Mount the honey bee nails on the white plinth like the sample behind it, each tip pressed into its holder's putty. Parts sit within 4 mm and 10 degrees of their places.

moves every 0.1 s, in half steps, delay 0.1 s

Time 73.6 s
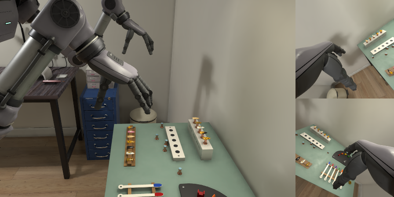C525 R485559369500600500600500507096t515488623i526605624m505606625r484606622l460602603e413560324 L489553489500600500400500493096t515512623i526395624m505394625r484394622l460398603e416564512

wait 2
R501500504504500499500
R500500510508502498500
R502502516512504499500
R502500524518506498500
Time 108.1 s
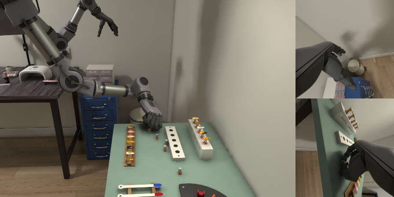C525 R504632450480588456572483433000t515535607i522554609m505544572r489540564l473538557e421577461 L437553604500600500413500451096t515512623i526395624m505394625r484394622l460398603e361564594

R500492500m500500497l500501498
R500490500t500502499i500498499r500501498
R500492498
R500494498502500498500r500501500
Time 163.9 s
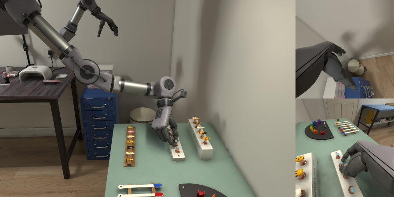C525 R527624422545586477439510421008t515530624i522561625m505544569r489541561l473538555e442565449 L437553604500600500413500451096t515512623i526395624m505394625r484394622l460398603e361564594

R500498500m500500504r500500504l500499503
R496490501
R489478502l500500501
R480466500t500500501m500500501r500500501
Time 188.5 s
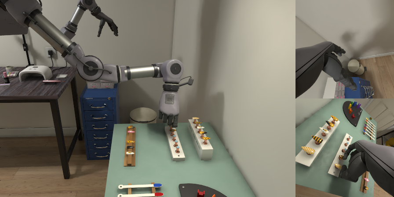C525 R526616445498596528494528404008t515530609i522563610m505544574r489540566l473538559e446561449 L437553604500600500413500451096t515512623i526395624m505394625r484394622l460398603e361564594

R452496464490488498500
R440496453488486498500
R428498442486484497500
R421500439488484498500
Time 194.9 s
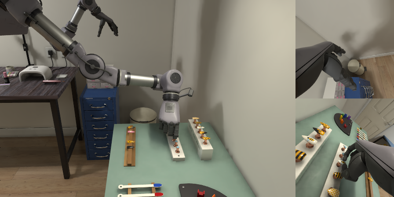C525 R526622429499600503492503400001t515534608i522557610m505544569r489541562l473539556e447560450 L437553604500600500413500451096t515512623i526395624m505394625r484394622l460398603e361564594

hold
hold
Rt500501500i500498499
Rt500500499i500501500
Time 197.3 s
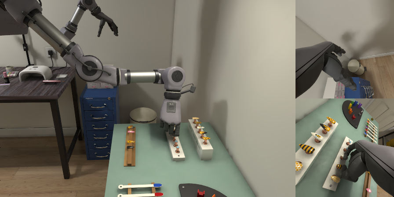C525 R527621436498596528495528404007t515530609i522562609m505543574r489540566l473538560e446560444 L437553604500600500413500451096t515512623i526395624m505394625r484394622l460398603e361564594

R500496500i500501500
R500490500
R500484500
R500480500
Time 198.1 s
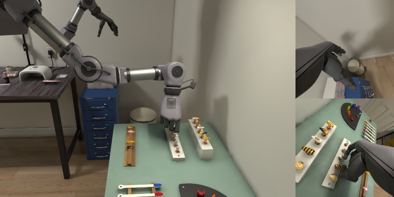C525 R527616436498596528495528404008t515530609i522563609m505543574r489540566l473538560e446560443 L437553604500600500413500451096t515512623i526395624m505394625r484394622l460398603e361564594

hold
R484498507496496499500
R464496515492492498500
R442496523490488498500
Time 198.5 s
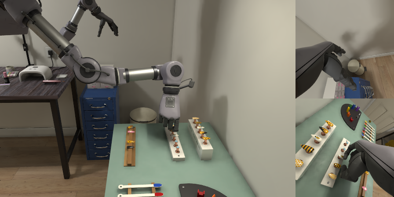C525 R524616437498596526497526404008t515530609i522563609m505543574r489540566l473538560e445562442 L437553604500600500413500451096t515512623i526395624m505394625r484394622l460398603e361564594

R429496528488486498500
R422498531488484498500
R422502531488484498500
R422504531488486498500
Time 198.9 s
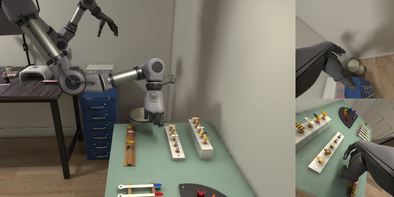C525 R511615441498598519506519402008t515530609i522563609m505543574r489540566l473538560e430572440 L437553604500600500413500451096t515512623i526395624m505394625r484394622l460398603e361564594

R422508531488486498500
R422512531486484497500
R422516531486484497500
R433520527488486498500
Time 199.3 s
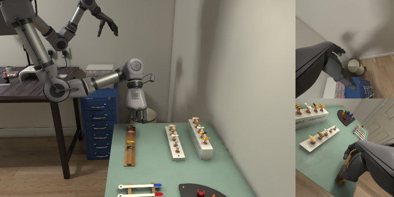C525 R492617449499600507520507402008t515530609i522563609m505543574r489540566l473538560e413580443 L437553604500600500413500451096t515512623i526395624m505394625r484394622l460398603e361564594

R445522521488486498500
R462518515490490500500
R480512510494492501500
R491508504
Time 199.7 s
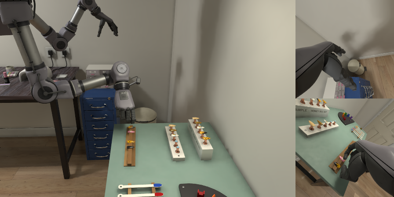C525 R481621453500600499529499404008t515530609i522563609m505543574r489540566l473538560e398584449 L437553604500600500413500451096t515512623i526395624m505394625r484394622l460398603e361564594

R493506503
hold
hold
hold
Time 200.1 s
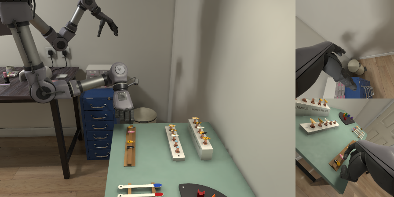C525 R480622453500600499530499405008t515530609i522563609m505543574r489540566l473538560e396584450 L437553604500600500413500451096t515512623i526395624m505394625r484394622l460398603e361564594

R507508497
R511516498
R511518498
R507520497
R504522499500500498500
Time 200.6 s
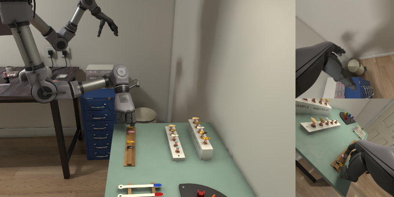C525 R481624453500600498530499405008t515530609i522563609m505543574r489540566l473538560e397584450 L437553604500600500413500451096t515512623i526395624m505394625r484394622l460398603e361564594

R502520500
R500516500
R500510500
hold
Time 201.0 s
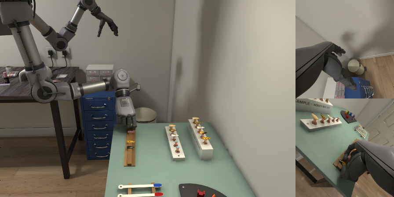C525 R482629452500600499530498405008t515530609i522563609m505543574r489540566l473538560e397584450 L437553604500600500413500451096t515512623i526395624m505394625r484394622l460398603e361564594

hold
R500502500t500502500i500499500
Rt500505500i499495500
hold
Ri499495500
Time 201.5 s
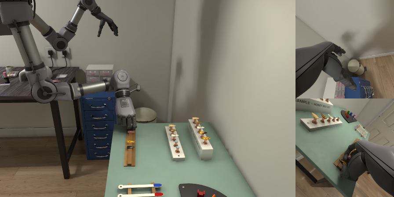C525 R482629453501600499530499405003t515533608i522559609m505543574r489540566l473538560e397584450 L437553604500600500413500451096t515512623i526395624m505394625r484394622l460398603e361564594

Rt500502500i499495500
Rt500498500i500499500
Rt501500499i500499498m500500498r500500498l500500498
R500496500t501503499i500497498m500500497r500500497
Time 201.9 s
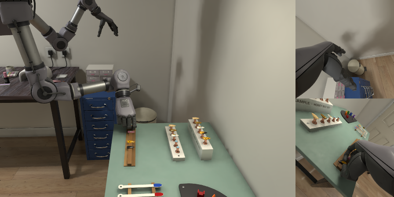C525 R482629452501600499530498405001t515534608i522557610m505543574r489540566l473538559e397584450 L437553604500600500413500451096t515512623i526395624m505394625r484394622l460398603e361564594

R502484498m500500497l500500498
R512470490500504500500m500500497r500501498l500501498
R524462482500510500500t500502499
R544460466500514500500i500498499
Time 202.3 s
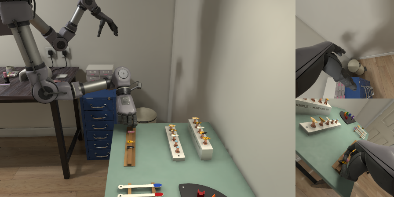C525 R484625451500600499528499404001t515534609i522557610m505544570r489541562l473538556e399584449 L437553604500600500413500451096t515512623i526395624m505394625r484394622l460398603e361564594

R558464455502514500500
R568472446502516500500
R570482445502516500500
R570488445502514500500
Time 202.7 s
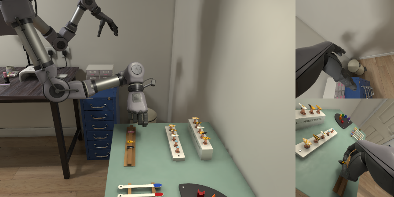C525 R497618441500600500516500401001t515534609i522556610m505544569r489541562l473539556e413580443 L437553604500600500413500451096t515512623i526395624m505394625r484394622l460398603e361564594

R572492445502514500500
R573496443500516500500
R570498447500516500500
R563502452502516500500
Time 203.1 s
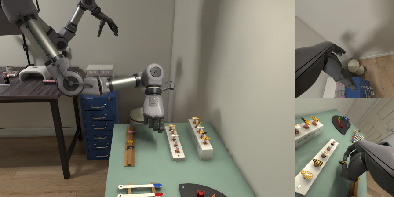C525 R511617430500600501506501400001t515534609i522556610m505544569r489541562l473539556e429573438 L437553604500600500413500451096t515512623i526395624m505394625r484394622l460398603e361564594

R549502461502514498500
R532504474500510498500
R520502484500508498500
R512502492
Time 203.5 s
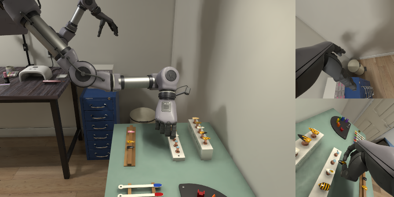C525 R522617421500600503495503400001t515534609i522556610m505544569r489541562l473539556e441565440 L437553604500600500413500451096t515512623i526395624m505394625r484394622l460398603e361564594

R509502496
hold
R500500500
hold
hold
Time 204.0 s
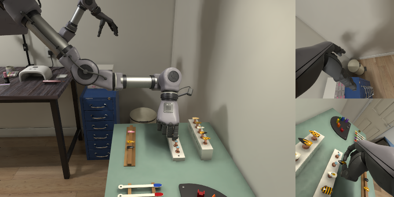C525 R524618420500600503494503400001t515534609i522556609m505544569r489541562l473539556e443563441 L437553604500600500413500451096t515512623i526395624m505394625r484394622l460398603e361564594

R506504499
R514508501
R516512503500498500500
R512514502
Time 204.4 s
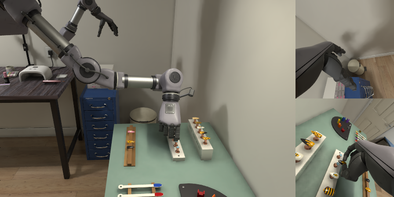C525 R526619420500600503494503400001t515534609i522556610m505544569r489541562l473539556e445561442 L437553604500600500413500451096t515512623i526395624m505394625r484394622l460398603e361564594

R506516499
R504516499498498500500
R502512500t501503498
hold
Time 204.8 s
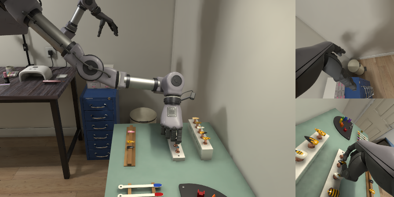C525 R527622420500600502495502400001t515534609i522556610m505544569r489541562l473539556e447560445 L437553604500600500413500451096t515512623i526395624m505394625r484394622l460398603e361564594

R500502500
hold
hold
hold
Rt500501500i500499500
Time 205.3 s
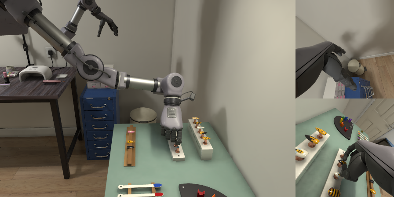C525 R527623420500600502495502400001t515534608i522557610m505544569r489541562l473539556e447560445 L437553604500600500413500451096t515512623i526395624m505394625r484394622l460398603e361564594

Rt500500501i500499500
Rt500499500i500501500
hold
Rt500498500i500503500m500500501
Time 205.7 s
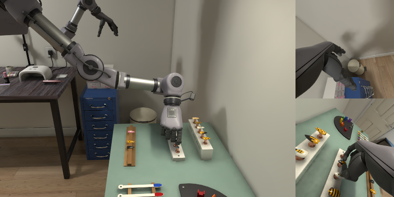C525 R527623420500600502495502400002t515534609i522557610m505544569r489541562l473539556e447560445 L437553604500600500413500451096t515512623i526395624m505394625r484394622l460398603e361564594

Rt500497500i500505500m500500503r500499502l500499502
Rm500500503r500499503
Rm500500503r500499503l500499502
Rr500500502l500500502
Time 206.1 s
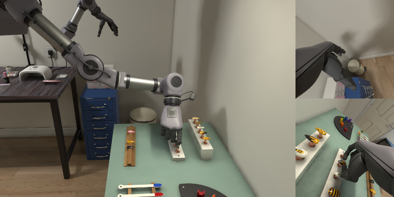C525 R527623420500600502495502400006t515531608i522561610m505543571r489540563l473538557e447560445 L437553604500600500413500451096t515512623i526395624m505394625r484394622l460398603e361564594

hold
R500496500m500500501
R500490500
R499488504508500502500
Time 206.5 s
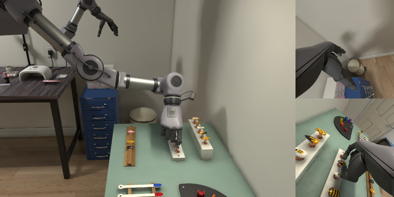C525 R527622420500600502495502400008t515530608i522562610m505543574r489540566l473538559e447560445 L437553604500600500413500451096t515512623i526395624m505394625r484394622l460398603e361564594

R500486512522502502500
R502488521532502502500
R503494525534500503500
R500500520528500502500
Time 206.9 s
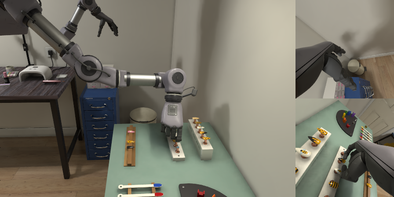C525 R527620425499598520494520402008t515530608i522562610m505543574r489540566l473538560e447559441 L437553604500600500413500451096t515512623i526395624m505394625r484394622l460398603e361564594

R500504508
R500506502
R502504502
R500504500
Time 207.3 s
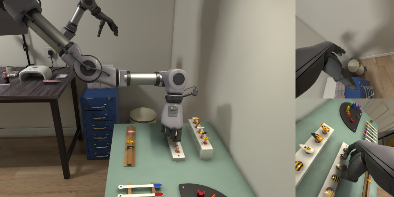C525 R527620427498596528494528404008t515530608i522562610m505543574r489540566l473538560e447559439 L437553604500600500413500451096t515512623i526395624m505394625r484394622l460398603e361564594

R500506498
R500504500
R500500502
R498494502
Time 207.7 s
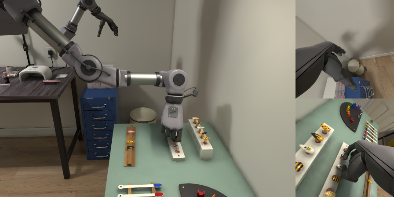C525 R528621427498596528494528404007t515530608i522562609m505543574r489540566l473538560e447559439 L437553604500600500413500451096t515512623i526395624m505394625r484394622l460398603e361564594

R498490500
R500484498
R502478500
R500482500
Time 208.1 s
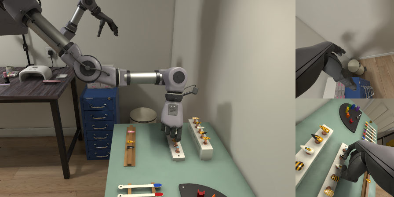C525 R527619427498596528494528404008t515530608i522562610m505543574r489540566l473538560e447559438 L437553604500600500413500451096t515512623i526395624m505394625r484394622l460398603e361564594

hold
hold
hold
hold
R484496501496496499500
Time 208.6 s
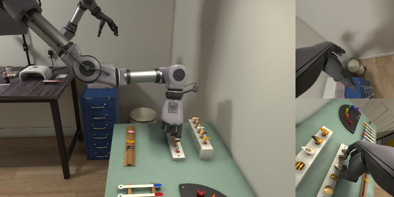C525 R527616427498596528494528404008t515530608i522562610m505543574r489540566l473538560e447559437 L437553604500600500413500451096t515512623i526395624m505394625r484394622l460398603e361564594

R463494501492490498500
R442498503490488498500
R430498502488486498500
R424498503488484498500
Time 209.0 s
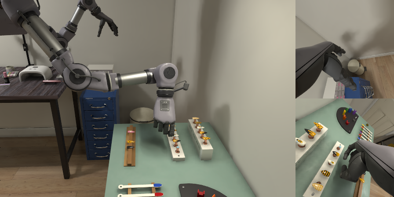C525 R520615427498597523500523403008t515530608i522562610m505543574r489540566l473538560e438565432 L437553604500600500413500451096t515512623i526395624m505394625r484394622l460398603e361564594

R422500502488484498500
R424504501488486500500
R426508501488486500500
R426512501488486498500
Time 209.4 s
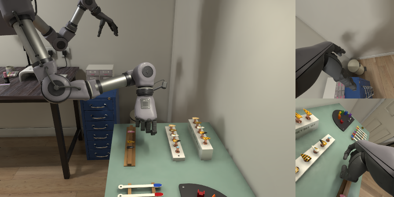C525 R503615427498599513512513402008t515530608i522562610m505543574r489540566l473538560e422573424 L437553604500600500413500451096t515512623i526395624m505394625r484394622l460398603e361564594

R426514503488484498500
R432518503488484500500
R442522503488486500500
R461518502490490498500
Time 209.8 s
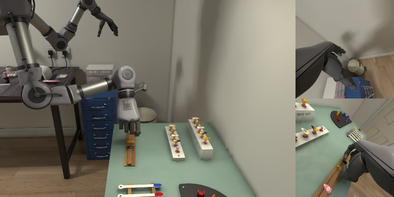C525 R486619427499600502525502403008t515530608i522562610m505543574r489540566l473538560e405577420 L437553604500600500413500451096t515512623i526395624m505394625r484394622l460398603e361564594

R477514501494492499500
R490510500
R494506499
hold
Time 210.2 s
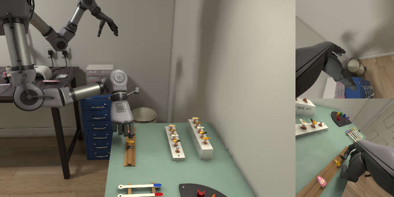C525 R481622427500600498530499405008t515530608i522562610m505543574r489540566l473538560e397579421 L437553604500600500413500451096t515512623i526395624m505394625r484394622l460398603e361564594

R500500500
hold
hold
R504508499
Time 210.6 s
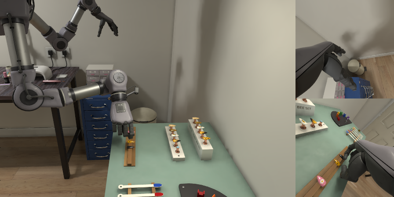C525 R481622427500600498530499404008t515530608i522562610m505543574r489540566l473538560e397579421 L437553604500600500413500451096t515512623i526395624m505394625r484394622l460398603e361564594

R511516496
R511520496
R509520498
R504520499
